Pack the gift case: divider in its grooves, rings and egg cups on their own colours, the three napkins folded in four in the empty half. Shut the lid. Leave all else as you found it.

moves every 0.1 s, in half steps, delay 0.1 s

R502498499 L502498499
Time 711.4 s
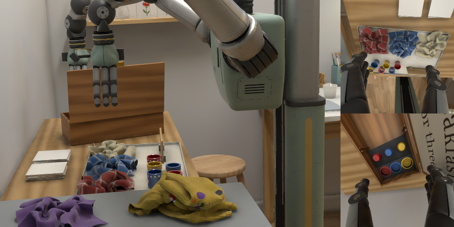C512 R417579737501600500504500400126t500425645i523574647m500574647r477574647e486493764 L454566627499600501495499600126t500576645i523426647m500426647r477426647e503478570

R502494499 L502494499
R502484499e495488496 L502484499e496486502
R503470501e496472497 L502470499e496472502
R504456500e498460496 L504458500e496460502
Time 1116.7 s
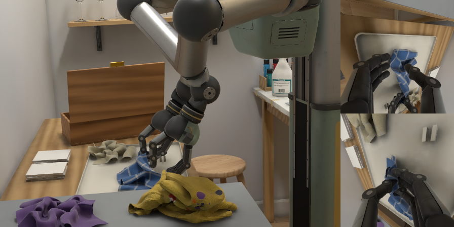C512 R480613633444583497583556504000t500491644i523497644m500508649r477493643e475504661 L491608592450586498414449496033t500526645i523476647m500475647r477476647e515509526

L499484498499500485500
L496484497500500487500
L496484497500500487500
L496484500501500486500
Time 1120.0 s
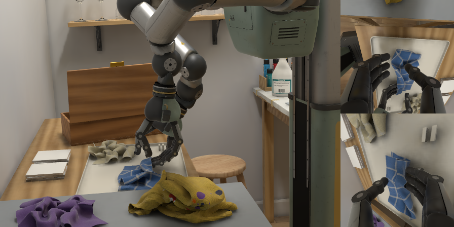C512 R480613633444583497583556504040t500470645i523528647m500528647r477528647e475504660 L488597590486599499401486496033t500526645i523476647m500475647r477476647e514494526

R515492503500500496500e500476491
R517490502502500495500e499480494
R517490502501500493500
R517488502499500494500
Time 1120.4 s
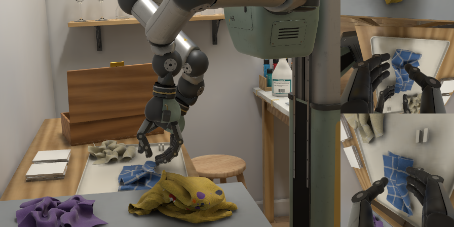C512 R483612633447585497585553504040t500470645i523528647m500528647r477528647e476499658 L488597590486599499401486496033t500526645i523476647m500475647r477476647e514495526

R514490504499500494500
R509488504500500491500
R504486503502500487500
R499486503501500486500
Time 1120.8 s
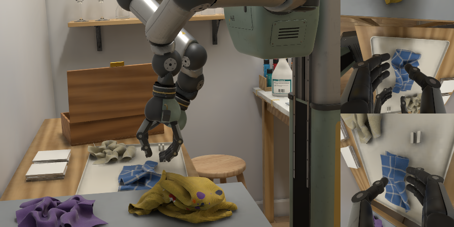C512 R486609633453588497588547504040t500470645i523528647m500528647r477528647e474497661 L488597590486599499401486496033t500526645i523476647m500475647r477476647e514494526

R496484505500500484500
R497484506500500484500
R497484504500500484500
R497484504500500487500
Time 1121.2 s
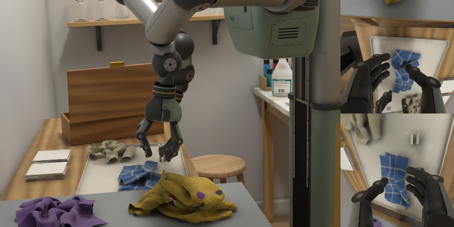C512 R485607634463593498593537505040t500470645i523528647m500528647r477528647e470492671 L488597590486599499401486496033t500526645i523476647m500475647r477476647e514495526

R497484504500500487500e487492548
R499486503500500484500e487500548
R497486504500500484500
R496486505501500486500
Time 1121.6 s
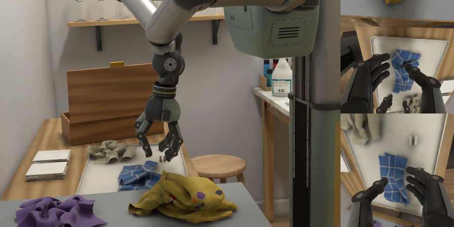C512 R484603634474597499596526505040t500470645i523528647m500528647r477528647e468490680 L488597590486599499401486496033t500526645i523476647m500475647r477476647e514494526

R497486504501500486500
R499484503500500487500
R499488503499500489500
R499492503501500493500
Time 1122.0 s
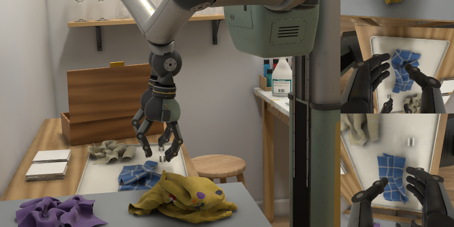C512 R484601634484599499599516505040t500470645i523528647m500528647r477528647e466488688 L488597590486599499401486496033t500526645i523476647m500475647r477476647e514494526

hold
hold
hold
R502498504 L497498506499506498500t500503500i500437493m500497500r500436493
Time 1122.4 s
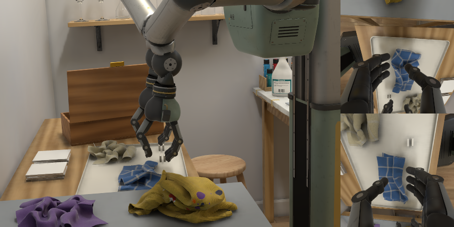C512 R484600634486599499599514505040t500470645i523528647m500528647r477528647e466488689 L488597590486599499401486496033t500526645i523476647m500475647r477476647e514494526

R501498506 L490498515500514496500t500504500i500423483r500422483
R500498509 L478498523499524494500m500497500r500433480
R502498512499500498500 L472500529499532494500
R502498517 L470498532497536495500i500489492
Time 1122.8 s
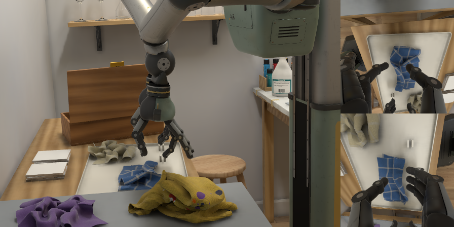C512 R484600636487599499599513505040t500470645i523528647m500528647r477528647e466488690 L485597593489599500401489509039t500529645i523404634m500473647r477403634e512494529

R501498520501500497500 L470498532497538495500r500496497
R502498524501500497500 L468498533498538492500
R503496526500500496500 L470498532498536492500
R502496529 L470498532499536494500
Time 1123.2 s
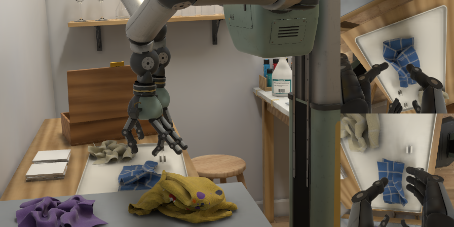C512 R484600640489599499599511505040t500470645i523528647m500528647r477528647e466487694 L478598600495600501407495536040t500530645i523397629m500472647r477398630e506493537

R504496532501500497500 L470498532499538494500e474490545
R504496532500500496500 L472502533497538495500r500498498e474490553
R502496533500500496500e503496535 L475504534498538496500
R501496531500500496500 L480508535499536498500
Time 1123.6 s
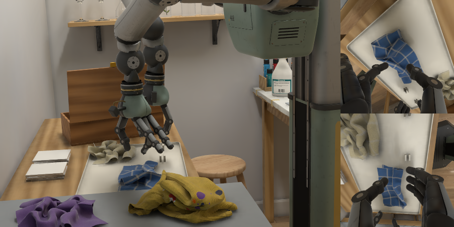C512 R484599646492600499600508505040t500470645i523528647m500528647r477528647e466487702 L471598607500600500421500562040t500530645i523397629m500472647r477399631e500491547

R502496529 L485510535500538500500
R504498529500500496500 L489516535500538500500
R503496530 L486514537501538502500
R502496533503500496500 L486514537500538500500
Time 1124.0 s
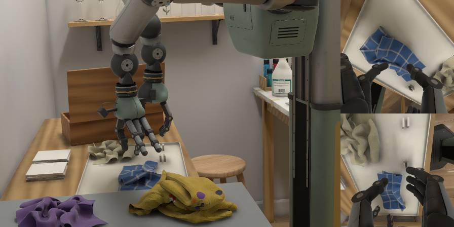C512 R484599653495600499600505505040t500470645i523528647m500528647r477528647e466486710 L468601615500600500442500581040t500530645i523397629m500472647r477399631e496492557

R501496531502500495500 L487514534500538500500
R502496529 L488514536503536501500
R504498525501500497500 L488514536503536501500
R503498523501500497500 L488514536500538500500
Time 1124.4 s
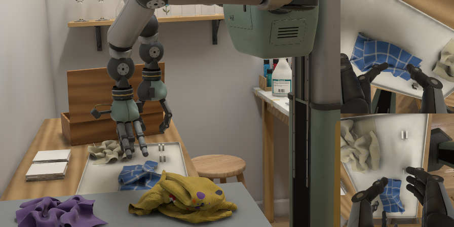C512 R484598660498600499600502505040t500470645i523528647m500528647r477528647e468486718 L464604623500600500467500594040t500530645i523397629m500472647r477399631e493493565

R501496520 L488512536500538500500
R501496515499500498500 L488512536500538500500
R502498512 L487512532501536502500
R502498508502500499500 L491510525501528502500
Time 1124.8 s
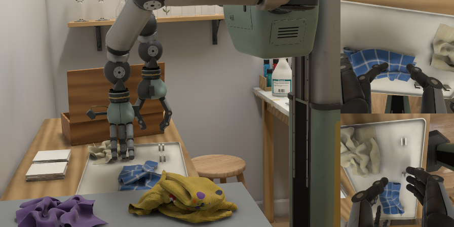C512 R484598664500600499600501505040t500470645i523528647m500528647r477528647e469485723 L461607631501600500496500600040t500530645i523397629m500472647r477399631e492494576

R504498503502500499500 L494506514500518500500
L497502506500510500500
L501498502
hold
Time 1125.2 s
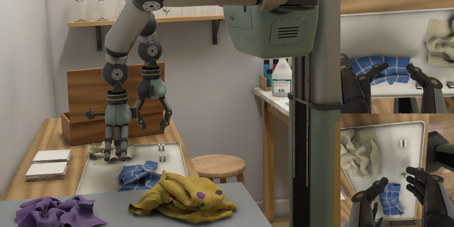C512 R485598665500600500600500505040t500470645i523528647m500528647r477528647e469485724 L459609634500600500508500600040t500530645i523397629m500472647r477399631e491495581

hold
R502498499 L502498499
hold
L503498496
R501498497
L503498496
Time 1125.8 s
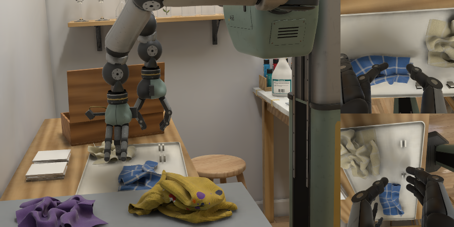C512 R485598665500600500600500505040t500470645i523528647m500528647r477528647e469485724 L460609634500600500508500600040t500530645i523397629m500472647r477399631e491495581

hold
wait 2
L504506498
L504514500
L507522501503498501500
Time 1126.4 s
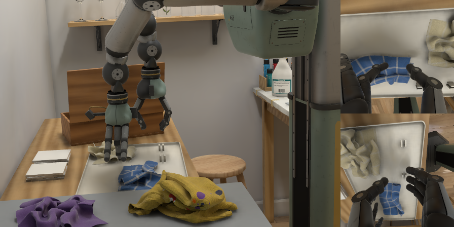C512 R484598665500600500600500505040t500470645i523528647m500528647r477528647e469485724 L460609634500600500508500600040t500530645i523397629m500472647r477399631e491495581

L507528501
L508532498500498500500
L507528501500498500500
L507522501
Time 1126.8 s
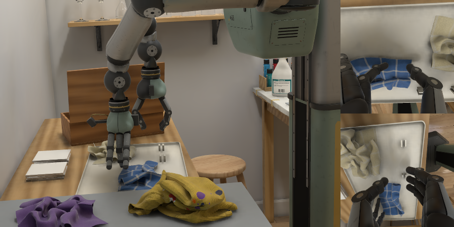C512 R484598664500600500600500505040t500470645i523528647m500528647r477528647e469485724 L460615634500600501507499600040t500530645i523397629m500472647r477399631e491499581

L504514498
R504498498 L504508498
L502504499
hold
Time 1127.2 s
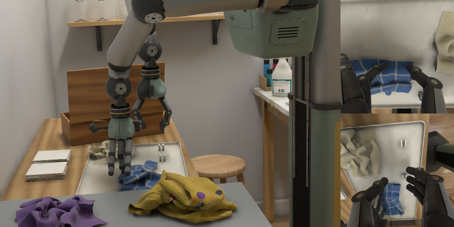C512 R484598665500600500600500505040t500470645i523528647m500528647r477528647e469485724 L461619634500600501506499600040t500530645i523397629m500472647r477399631e491502582

hold
hold
L502500499
L502502499
hold
hold
L504504498
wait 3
Lt500494502m500504501
Lt500492501
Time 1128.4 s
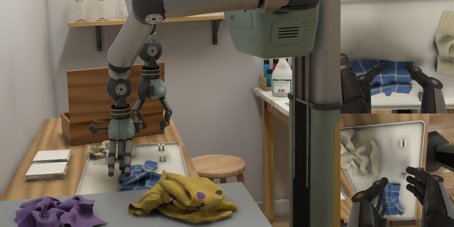C512 R485598664500600500600500505040t500470645i523528647m500528647r477528647e469485724 L461620634500600501506499600040t500530645i523397629m500472646r477399631e491502582

L503506496t500491501m500504501
Lt500490499m500505500
Lt500489499m500506500
L503506496t500489499m500506500
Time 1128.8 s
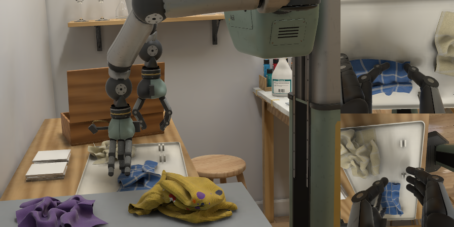C512 R485598665500600500600500505040t500470645i523528647m500528647r477528647e469485724 L461619635500600501506499600028t500522646i523397629m500476647r477399631e491502582

Lt500490499m500506500
Lt500490498m500506500
Lm500506500
Lm500506500
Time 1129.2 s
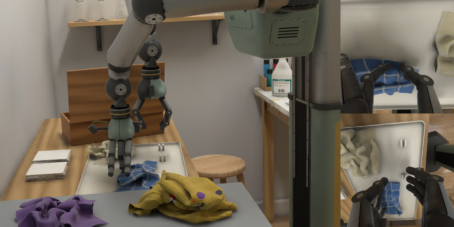C512 R485598664500600500600500505040t500470645i523528647m500528647r477528647e469485724 L461620634500600501506499600010t500511644i523397629m500483646r477399631e491502582

Lm500506499
Lm500506499
Lm500506499
Lm500506499
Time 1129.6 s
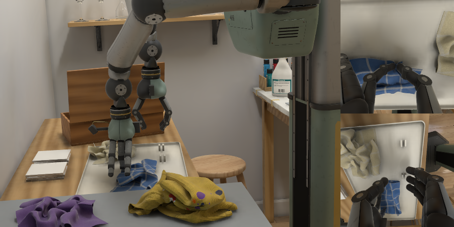C512 R485598664500600500600500505040t500470645i523528647m500528647r477528647e469485724 L461620634500600501506499600000t500507643i523397629m500489646r477399631e491503582

Lm500506499
hold
Ri500501500r500501500
Rt500492503i500513503m500508502r500513503
Rt500477505i500537501m500523504r500537502
Rt500466503i500554494m500537501r500555494
Rt500462498i500559482m500537497r500559481
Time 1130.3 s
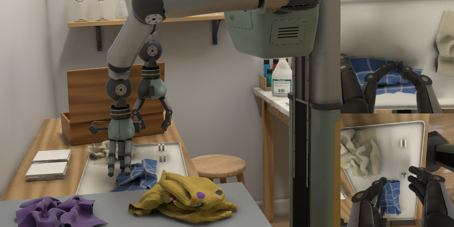C512 R485598664500600500600500505055t500464647i523541650m500536649r477541650e469485724 L461620634500600501506499600000t500508644i523397629m500490646r477399631e491503582

Ri500541482m500526496
Rt500484496m500513497r500521487
Rt500491497i500508493r500510493
Ri500504496r500504497
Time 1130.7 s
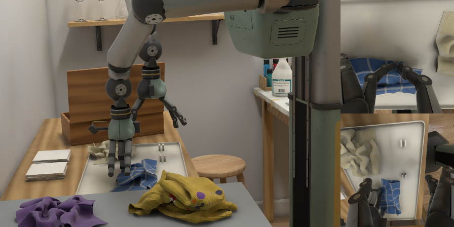C512 R485598664500600500600500505126t500429647i523599633m500573647r477598633e469485724 L461620634500600501506499600000t500508644i523397629m500490646r477399631e491503582

Rt500500499m500498500r500502498
Rt500505500m500495500 L504500498500498500500
Rt500508500m500492500 L504494498500496500500
R501498497t500510500m500490500 L504486498500492500500
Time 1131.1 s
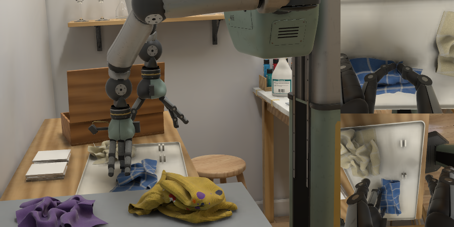C512 R485598664500600500600500505126t500428645i523599633m500571647r477602630e469485724 L461620634500600501505499600000t500508644i523397629m500490646r477399631e491502582

R501498497t500510499m500490499 L505476497500490500500
R500500496t500508499m500490499 L507470496500486500500
R498500496t500506499m500490499 L509470495498482501500
R498500496t500506500m500489500 L513472495498478501500
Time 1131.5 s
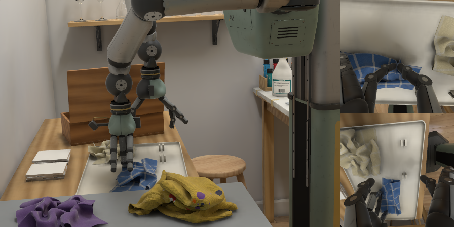C512 R484598664500600500600500505102t500439645i523599633m500558647r477602629e469485724 L462616634500600501498499600000t500509644i523397629m500491646r477399631e491500580

R498500496t500506500m500489500 L515474494500476500500
R497500495t500507500m500488500 L519476492500476500500
R496500493t500508500m500488500 L520478491500476500500
R499502494t500509500m500488500 L519478490500476500500
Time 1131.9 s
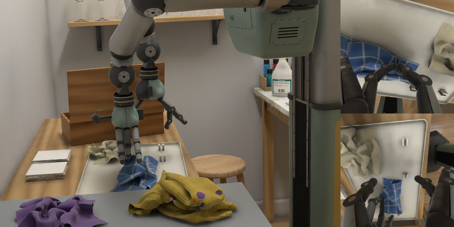C512 R483598664500600500600500505083t500445645i523599633m500546646r477602629e469486723 L464610633500600500480500598000t500509644i523397629m500491646r477399631e491498576

R499502494t500509500m500488500e498498492 L519476492500474500500
R496502493t500509500m500489500e498496492 L520478491500474500500
R495502491t500509500m500495500 L521478493500474500500
R495504491t500509500m500496500 L520480491500474500500
